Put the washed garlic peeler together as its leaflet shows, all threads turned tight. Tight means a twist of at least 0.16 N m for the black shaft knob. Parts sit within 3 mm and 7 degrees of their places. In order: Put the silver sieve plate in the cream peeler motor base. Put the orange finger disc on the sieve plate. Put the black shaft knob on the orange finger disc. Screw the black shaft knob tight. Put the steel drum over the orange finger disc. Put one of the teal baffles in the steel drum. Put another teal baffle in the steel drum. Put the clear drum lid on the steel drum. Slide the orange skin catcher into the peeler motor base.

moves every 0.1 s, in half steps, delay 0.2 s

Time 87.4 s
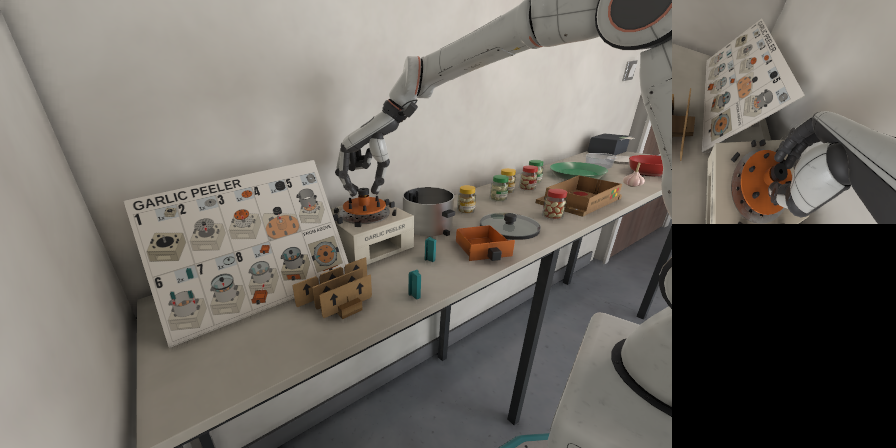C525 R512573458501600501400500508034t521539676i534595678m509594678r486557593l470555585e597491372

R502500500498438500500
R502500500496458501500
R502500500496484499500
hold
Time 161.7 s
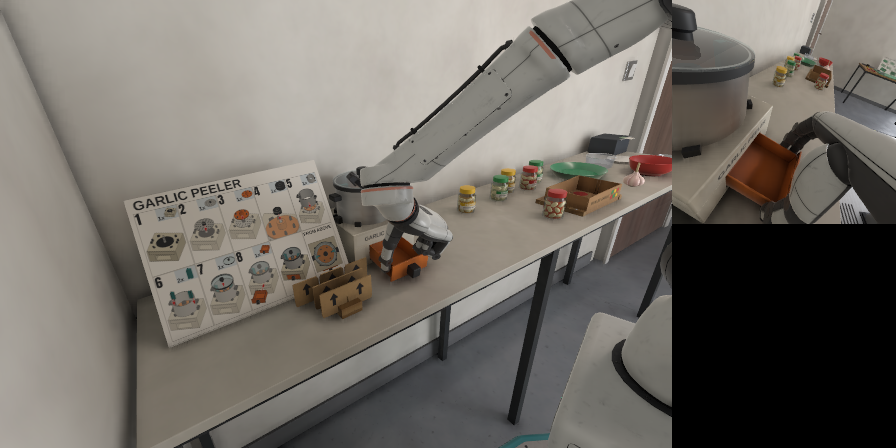C525 R533606422485596525586500552092t522508677i533622678m509621678r486561580l468560572e592485348

R489490521488500495500
R489490521490500494500
R489494523493500498500
R491496521496500499500
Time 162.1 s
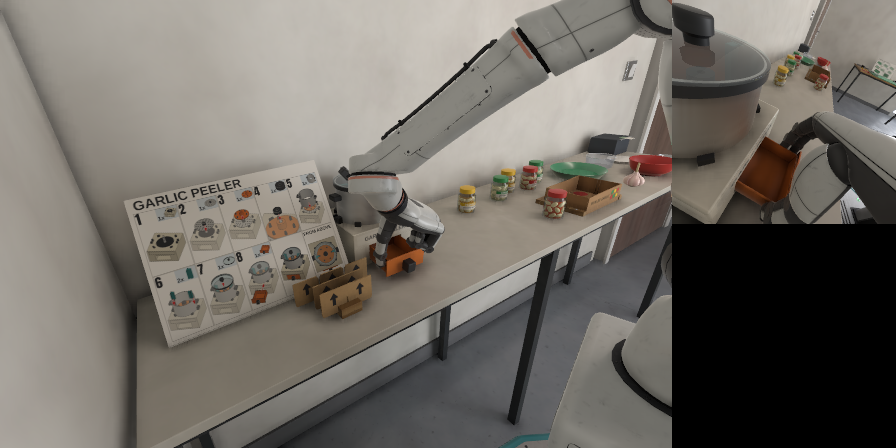C525 R531605425489597519587500550092t522508677i533622678m509621678r486561580l468560572e589487351

R492496518498500499500
R494496516
R496498511
hold
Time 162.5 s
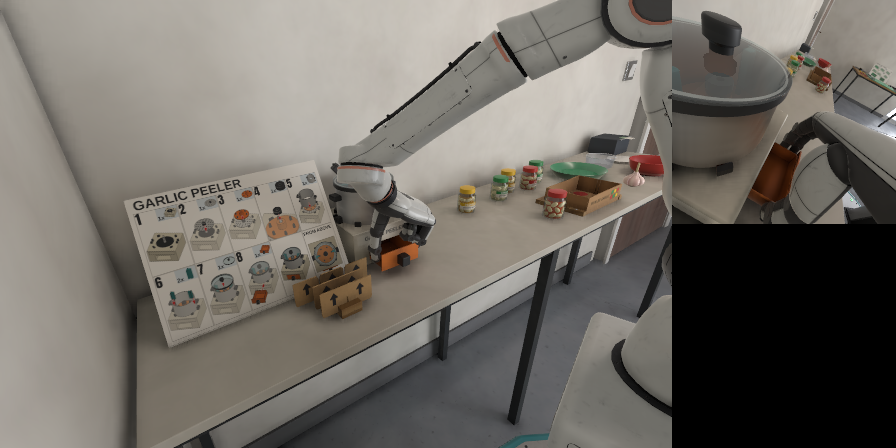C525 R528604430491598515587500550092t522508677i533622678m509621678r486561580l468560572e585489355

hold
hold
Rt500510500i500496500m500495499
R502496500t501500500i500499500m500499500
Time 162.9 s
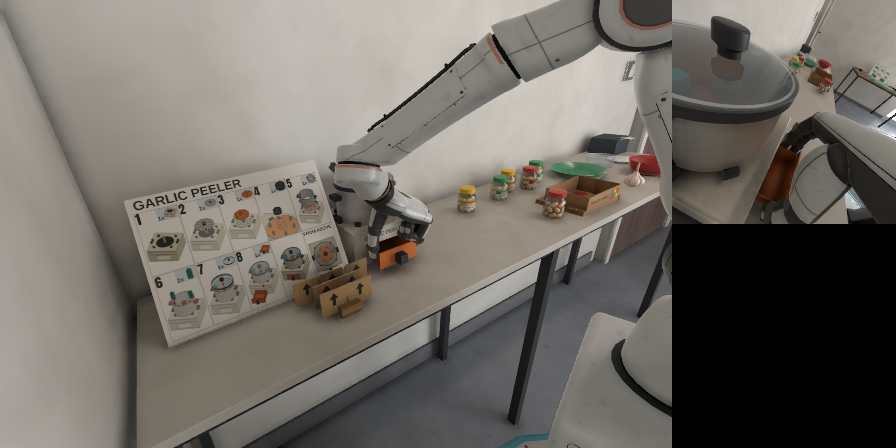C525 R527604431491598516587500550092t522508677i533622678m509621678r486561580l468560572e585490355

Rt500499500i500501500m500501500
Rt500499500i500502500m500502500
Rt500499500i500503500m500503500
R501494498t500498500i500503500m500503500
